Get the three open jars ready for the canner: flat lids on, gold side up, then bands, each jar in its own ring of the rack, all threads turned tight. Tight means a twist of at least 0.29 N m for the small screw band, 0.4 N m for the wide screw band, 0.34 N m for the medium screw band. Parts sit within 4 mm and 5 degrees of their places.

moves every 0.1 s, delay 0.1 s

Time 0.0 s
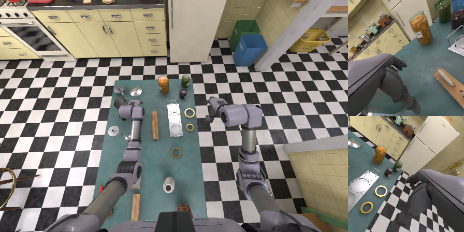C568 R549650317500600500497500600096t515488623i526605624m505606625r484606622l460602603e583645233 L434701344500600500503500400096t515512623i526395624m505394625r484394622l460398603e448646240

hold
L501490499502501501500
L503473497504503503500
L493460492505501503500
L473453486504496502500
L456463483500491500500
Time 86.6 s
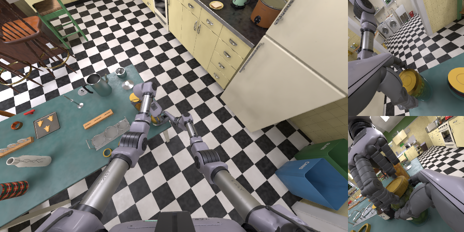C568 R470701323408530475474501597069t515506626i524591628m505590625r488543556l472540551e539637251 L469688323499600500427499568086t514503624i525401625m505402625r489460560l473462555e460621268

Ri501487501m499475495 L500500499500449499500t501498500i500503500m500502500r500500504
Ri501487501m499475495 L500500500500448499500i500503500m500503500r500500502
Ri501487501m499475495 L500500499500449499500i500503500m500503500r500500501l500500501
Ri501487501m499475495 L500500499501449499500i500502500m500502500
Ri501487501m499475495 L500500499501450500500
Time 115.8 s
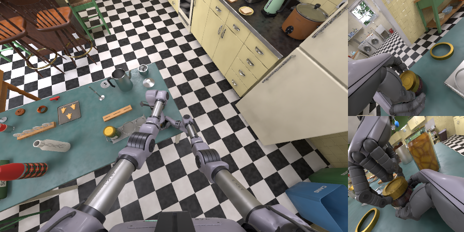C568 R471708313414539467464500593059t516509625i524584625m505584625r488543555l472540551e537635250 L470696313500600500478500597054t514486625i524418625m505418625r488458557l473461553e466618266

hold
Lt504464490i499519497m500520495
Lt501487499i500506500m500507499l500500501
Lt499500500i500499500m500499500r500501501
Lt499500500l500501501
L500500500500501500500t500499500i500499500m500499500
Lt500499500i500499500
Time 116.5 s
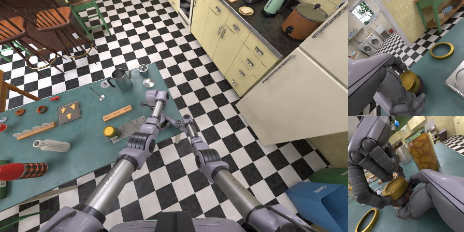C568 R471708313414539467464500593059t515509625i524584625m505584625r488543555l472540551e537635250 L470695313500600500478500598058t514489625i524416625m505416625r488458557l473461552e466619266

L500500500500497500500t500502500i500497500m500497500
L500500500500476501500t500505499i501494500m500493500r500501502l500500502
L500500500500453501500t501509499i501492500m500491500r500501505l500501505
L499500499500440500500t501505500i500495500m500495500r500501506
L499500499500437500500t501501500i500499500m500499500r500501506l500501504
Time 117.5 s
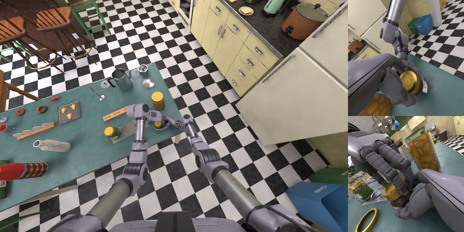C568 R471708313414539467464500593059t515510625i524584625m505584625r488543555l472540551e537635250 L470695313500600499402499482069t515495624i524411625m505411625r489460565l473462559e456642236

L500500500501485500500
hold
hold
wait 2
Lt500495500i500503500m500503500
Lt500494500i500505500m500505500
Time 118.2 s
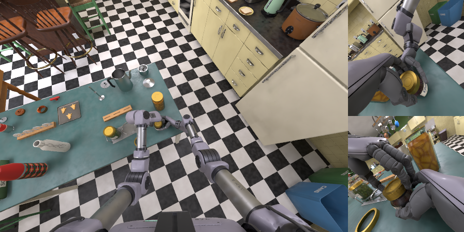C568 R471708313414539467464500593059t515510625i524584625m505584625r488543555l472540551e537635250 L470695313500600500408500460069t515495624i524411625m505411625r489460566l473462559e458645227

Lt500494500m500505500
Lt500495500i500505500m500505500
L500500499500501500500t500500501i500505500m500505500
L500500499500505500500t500492500i500503500m500504499
L500501500499525500500t502473496i499511499m500512497r500500498l500500498
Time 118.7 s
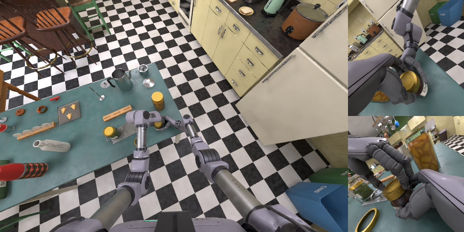C568 R471708313414539467464500593059t515509625i524584625m505584625r488543555l472540551e537635250 L470695313500600500408500460058t515490624i524417626m505417626r489460566l473462559e458645227

L499501501499546500500t503457488i498520497m500519494r500500497
L499500501500558500500t504453485i498523496m500522494r500500497l500500497
L501500500500561500500t504453484i498525495m500524493r500500497
L502500500500562500500t505454484m500525493r500500497l500500498
Rm500477495 L502500500499561499500r500500497l500500498
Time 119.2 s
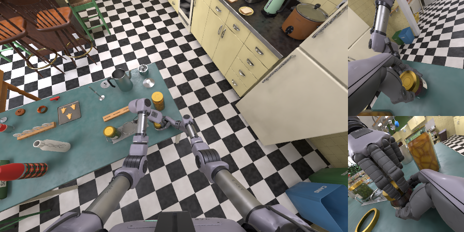C568 R471708313414539467464500593059t515509625i524584625m505584625r488543555l472540551e537635250 L470695313499600500407499536054t514487624i524418625m505418625r489460563l473462556e457636247

L501500500499562500500r500500497l500500498
L501500499500559500500
L501500499500538500500t507453484r500499497l500499498
hold
hold
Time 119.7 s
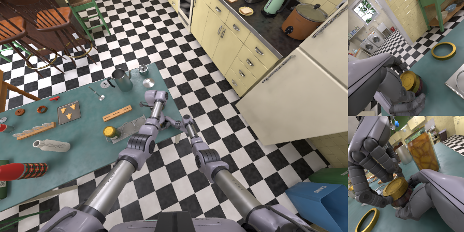C568 R471708313414539467464500593059t515509625i524583625m505584625r488543555l472540551e537635250 L470696313501600500478500597054t514487624i524418625m505418625r489460558l473462554e466619265

L500500500500500501500r500499499l500499498
hold
hold
Lt504463490i498519497m500518495r500499500l500499500
Lt501487499i499506500m500506499l500500501
Lt500501500i500499500m500500501r500501500
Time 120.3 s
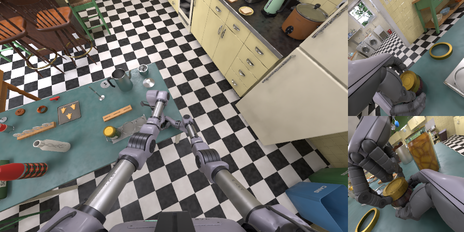C568 R471708313414539467464500593059t515509625i524583625m505584625r488543555l472540551e537635250 L470696313500600500480500598054t515487624i524418625m505418625r488458556l472460551e466619265

Lm500499500r500501500
Li500499500
L500500500500498500500t500499500i500499500m500499500
L500500500500481500500t500501500i500497500m500497500
L500500500500462500500t500505500i501494500m500493500r500501503l500501502
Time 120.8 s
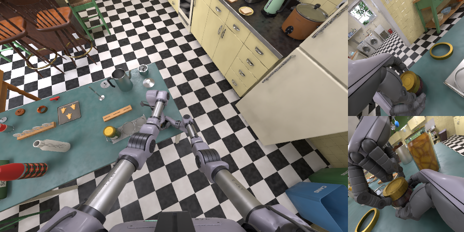C568 R471708313414539467464500593059t515509625i524583625m505584625r488543555l472540551e537635250 L470695313500600500477500597060t515490624i524416625m505416625r488459556l472460552e466619265

L498501500500451500500t500508499i501492500m500492500r500501505l500501504
L499501500500449499500t500505500i500495500m500495500r500501506l500502505
L499500500500449499500t500501500i500499500m500499500r500501506l500501505
L500500499500450499500i500502500m500502500
L500500499500450499500t500498500i500503500r500500503l500500502
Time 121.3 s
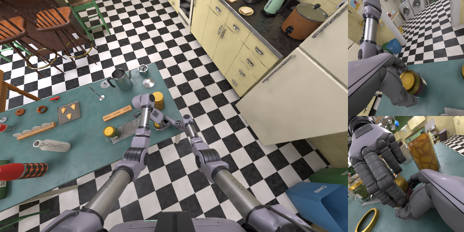C568 R471708313414539467464500593059t515509625i524583625m505584625r488543555l472540551e537635250 L470695313499600500411500546073t515496624i525409625m505409625r489460564l473462558e458633252

L500500499500449499500i500503500m500502500
L500500499500450500500
L500500499501452500500m500501500
L500500500501470500500
L500500500
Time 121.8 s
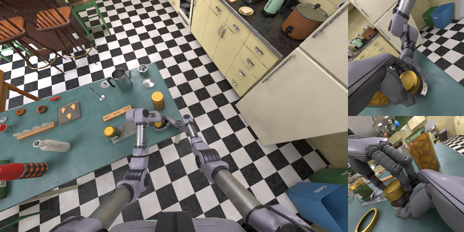C568 R471708313414539467464500593059t515509625i524583625m505584625r488543555l472540551e537635250 L470695313500600500407500462069t515495624i524412625m505411626r489460566l473462559e457644230

L499500501501498500500
hold
hold
Lt500498500i500502500m500502500
L501500500t500495500i500505500m500505500
Lt500495500m500505500
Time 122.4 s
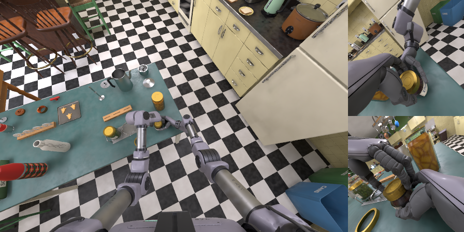C568 R471708313414539467464500593059t515509625i524583625m505584625r488543555l472540551e537635250 L470695313500600500409500458066t515494624i524413625m505412626r489460566l473462559e458645227

Lt500495500i500505500m500505500
L500500499500501500500t500495500i500501500m500505500
L500500499499505500500m500501500
L500500500499525500500t501484498i499508499m500508498r500500499l500500499
L500501501500546500500t503467493i499518498m500516496r500500497l500500498
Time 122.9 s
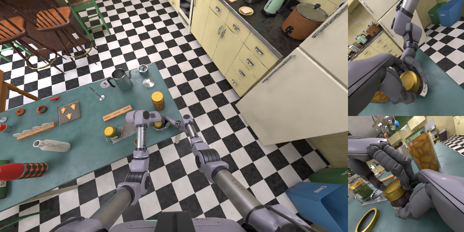C568 R471708313414539467464500593059t515509625i524583625m505584625r488543555l472540551e537635250 L470696313500600500407500464058t515489624i524416625m505417626r489460566l473462559e458645228

L500500502500559500500t504454486i498524496m500524493l500500497
L500500501500562500500r500500497
L501500500499563500500t504454484i498526495m500525492r500500497l500500498
L501500500499563500500l500500498
L502500500499563500500r500500497l500500498
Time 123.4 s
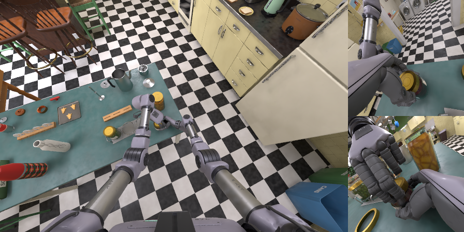C568 R471708313414539467464500593059t515509625i524583625m505584625r488543555l472540551e537635250 L470696313500600500422500563054t514486624i524418625m505418625r489460561l473462556e458633252

L502500500500558500500
L501499499499538500500r500499497l500499498
L501499499499516500500
hold
Lt506454484i498525495r500499499l500499498
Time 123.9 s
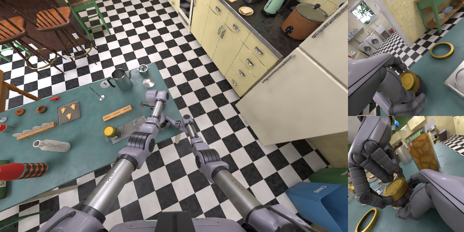C568 R471708313414539467464500593059t516509625i524583625m505584625r488543555l472540551e537635250 L470696313500600499478501598054t514487624i524418625m505418625r488459557l473462553e466618266

hold
hold
L501499500r500499499l500499499
L501499500500500500500
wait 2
Lt504464490i498519497m500519495
Lt501487499i499507500m500507499
Lt500501500i500499500m500499500
L501499500500501500500
